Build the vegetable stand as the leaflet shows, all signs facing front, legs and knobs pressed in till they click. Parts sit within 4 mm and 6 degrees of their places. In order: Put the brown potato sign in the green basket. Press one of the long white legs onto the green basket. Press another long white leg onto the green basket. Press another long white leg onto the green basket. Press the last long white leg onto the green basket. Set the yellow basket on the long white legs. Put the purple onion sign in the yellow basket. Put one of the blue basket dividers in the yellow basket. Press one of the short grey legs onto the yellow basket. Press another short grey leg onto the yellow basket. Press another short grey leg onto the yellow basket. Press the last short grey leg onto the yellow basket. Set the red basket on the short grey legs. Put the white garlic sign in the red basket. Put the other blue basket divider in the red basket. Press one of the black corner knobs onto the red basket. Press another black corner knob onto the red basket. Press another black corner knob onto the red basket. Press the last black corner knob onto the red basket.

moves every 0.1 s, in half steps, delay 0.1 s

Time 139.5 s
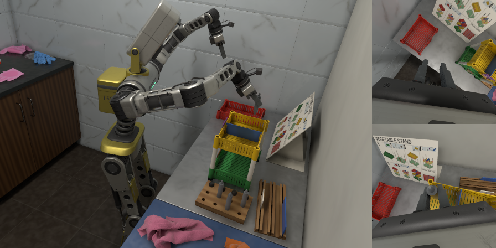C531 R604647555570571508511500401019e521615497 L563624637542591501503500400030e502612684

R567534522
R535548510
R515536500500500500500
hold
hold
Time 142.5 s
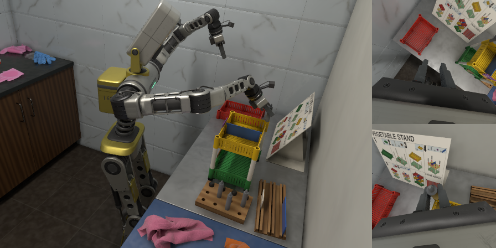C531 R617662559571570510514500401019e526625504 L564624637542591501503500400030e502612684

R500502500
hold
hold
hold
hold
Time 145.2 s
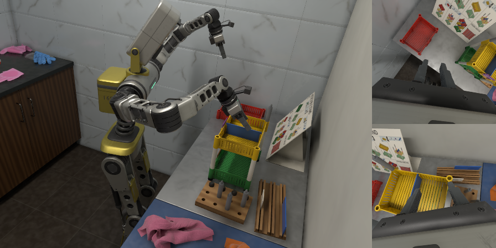C531 R576655509564577499498500400066e493620454 L563624637542591501503500400030e501612684

R450574431501518512500
R454578437502516510500
R455584444501512507500
R455588449500508504500e452534476
R458590452e450532479
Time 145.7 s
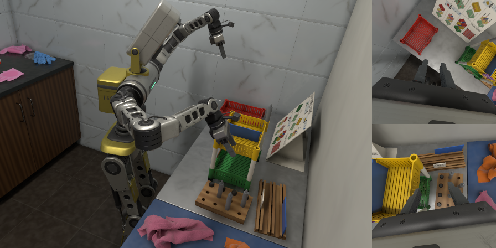C531 R563676492557582491484500401066e479630444 L563624637542591501503500400030e501612684

R462588458
R473582472
R487570485
R498542495
R500514500
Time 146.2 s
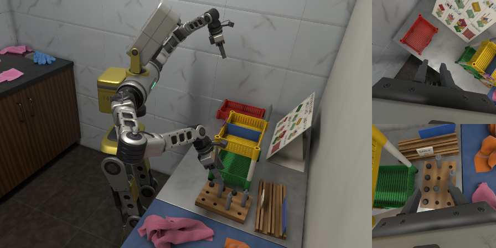C531 R555698483557582491483500401066e472638441 L563624637542591501503500400030e502612684

hold
hold
hold
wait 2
R503498499
hold
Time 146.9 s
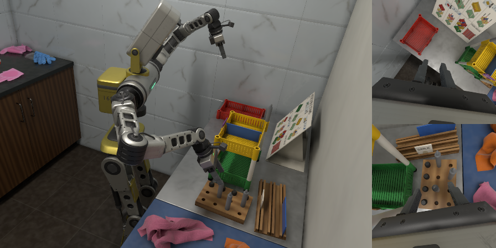C531 R556699484557582491483500401066e472638441 L563624637542591501503500400030e502612684

R500500500
hold
hold
R505530498500500500474
R512560497
R514566498497500501500
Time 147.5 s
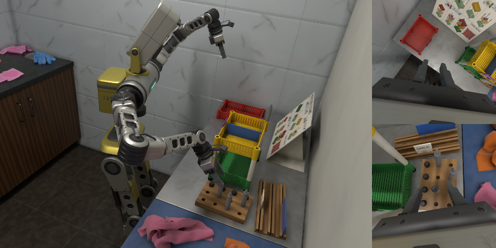C531 R557705483557582490483500401040e474640442 L563624637542591501503500400030e502612684

R510558498e525510507
R507546499
R505530498
R503516499
hold
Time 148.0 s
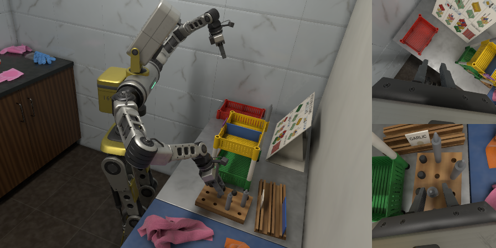C531 R559716483556582489483499401040e479642444 L563624637542591501503500400030e502612684

hold
R500498500500500500460
hold
hold
hold
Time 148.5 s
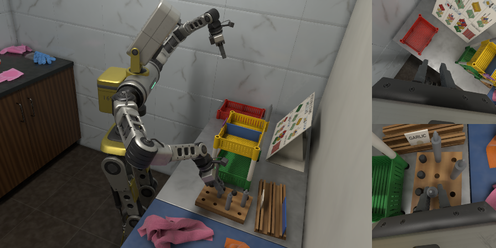C531 R559716483556582490483499401019e479643444 L563624637542591501503500400030e502612684

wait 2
R500470500
R504438502503500499500
R513418506
R527408508
R538402513499498502500e524458511
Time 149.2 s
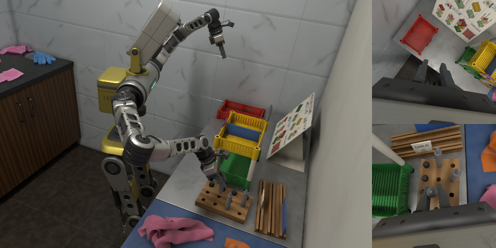C531 R561702483557582491483500401019e478638443 L563624637542591501503500400030e502612684

R543402516
R546402519500498500500
R545404521
R542404524500498500500
R541404526
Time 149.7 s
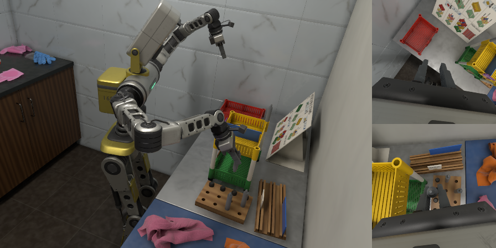C531 R572677488556582491485500401019e485629447 L563624637542591501503500400030e502612684

R543404526500498500500e540454534
R548408529e542454539
R558422536498498499500e552460550
R566446539
R551494528501498498500
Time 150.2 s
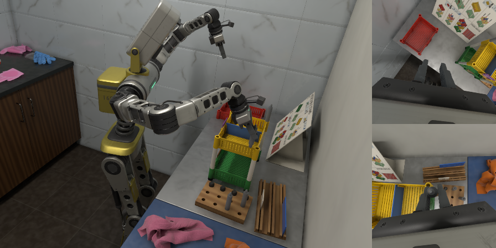C531 R587651497556582492487500401019e500616461 L563624637542591501503500400030e501612684

R526536514
R510536502
R502514501
hold
hold
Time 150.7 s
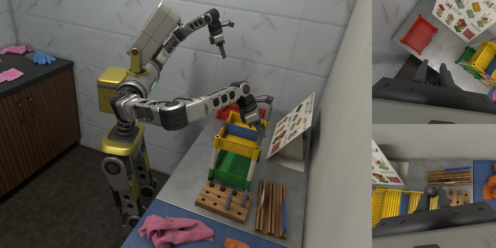C531 R592655501557582493488500401019e503618462 L563624637542591501503500400030e502611684

hold
hold
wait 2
R499502497
hold
R500500500
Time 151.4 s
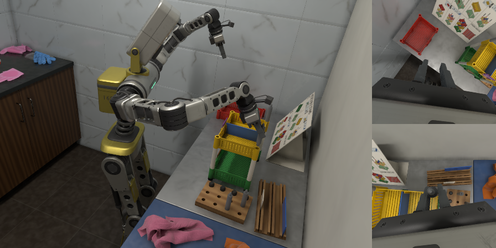C531 R592655500557582493487500401019e503618462 L563624637542591501503500400030e502611684

hold
R501502503
R501506503497500501500
R502510501
R500512500
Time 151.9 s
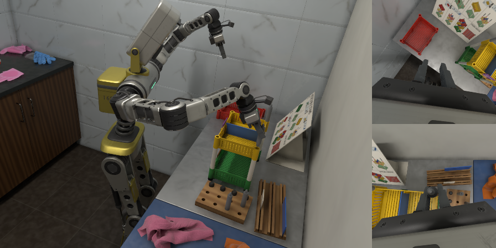C531 R592656501556582492487499401019e503619463 L563624637542591501503500400030e502611684

R500512500
R500510500
R500510500
R500512500
R500512500
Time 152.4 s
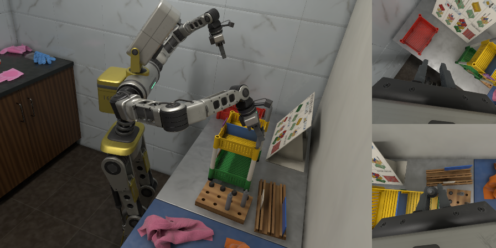C531 R592659501556582492487499401019e504620462 L563624637542591501503500400030e502611684

R500512500
R500512500
R500510500
R500510500
R500510500
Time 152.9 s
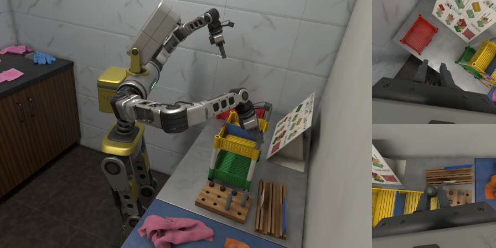C531 R592662501557582492487499401019e504621462 L563624637542591501503500400030e502611684

R500516500
R500520500
R500526500
R500530500
R500536500
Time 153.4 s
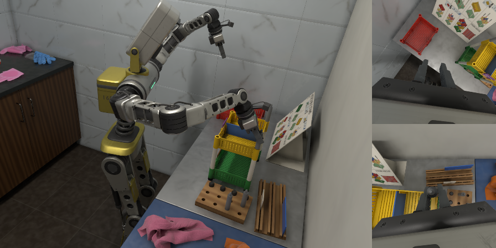C531 R592662501558581492487499401019e503621461 L563624637542591501503500400030e502611685

R503540499
R503502499499500502500
hold
hold
R499502502499500502500
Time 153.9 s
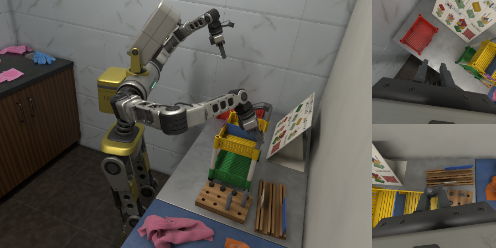C531 R593662500558581492487500401019e503622461 L563624637542591501503500400030e502612684

hold
hold
hold
hold
hold
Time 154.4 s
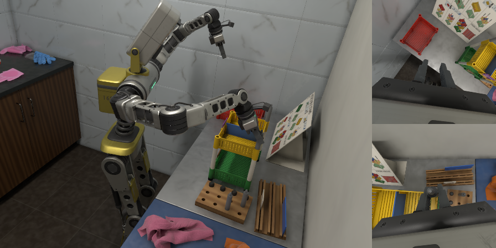C531 R593662500558581492487500401019e503622461 L563624637542591501503500400030e502611684

hold
hold
hold
hold
R500502500498500504521
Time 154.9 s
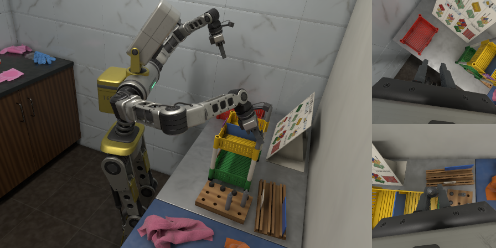C531 R593662500558581492487500401019e503622461 L563624637542591501503500400030e502611684

R499502502
hold
hold
R501496498
R501476498
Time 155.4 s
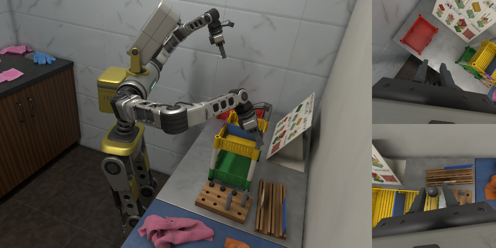C531 R592662501557582492487499401040e504621462 L563624637542591501503500400030e501611684

R498450499502500501500
R488430501
R475424497500502500526
R456454475500506500500
R437496451500510500500
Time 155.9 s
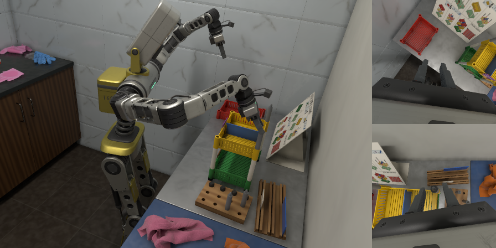C531 R587647499556582491485500401066e500616460 L563624637542591501503500400030e502611684

R434526432500514500500
R442540429500514500500e437522451
R451554435500514500500e442526458
R457566441500514500500
R463578448499514502500
